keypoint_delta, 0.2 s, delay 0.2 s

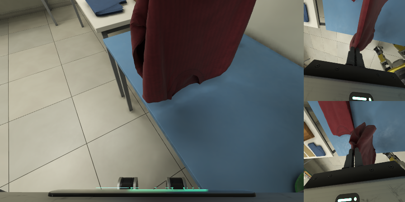R 238 49 416, -14 94 31, 39 34 -85, 5. L 17 52 314, -14 94 31, 39 34 -86, 3. Base. Head 0 56. Camera 1262, 0 83 56, 100 0 0

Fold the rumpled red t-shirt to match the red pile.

R500500500502502496498498504 L500500500498498503502501496 B500500500
